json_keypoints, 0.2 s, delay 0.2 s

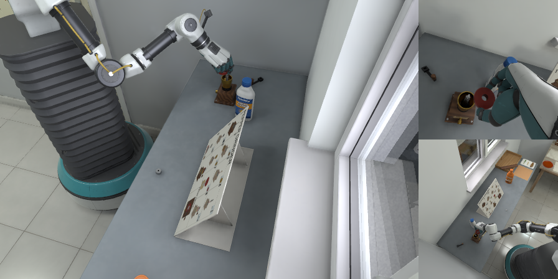R 499 -456 170, 24 12 -96, 45 -89 0, 25, tips 15 18 124, 15 72 125, 7 45 63, -10 43 56, -22 42 51. Base. Camera -45 -1269 873, 33 57 -75, 85 -52 -2
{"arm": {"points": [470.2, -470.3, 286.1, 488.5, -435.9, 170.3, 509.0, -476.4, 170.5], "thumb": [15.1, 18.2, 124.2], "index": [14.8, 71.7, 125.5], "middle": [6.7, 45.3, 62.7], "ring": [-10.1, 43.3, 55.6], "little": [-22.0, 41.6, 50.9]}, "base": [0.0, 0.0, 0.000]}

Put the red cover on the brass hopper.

{"arm": {"points": [480.9, -465.0, 285.2, 502.6, -437.6, 169.5, 516.1, -464.2, 169.5], "thumb": [16.1, 30.3, 122.4], "index": [16.5, 60.5, 123.1], "middle": [6.7, 44.6, 63.1], "ring": [-10.3, 43.6, 55.3], "little": [-21.3, 40.8, 51.7]}}
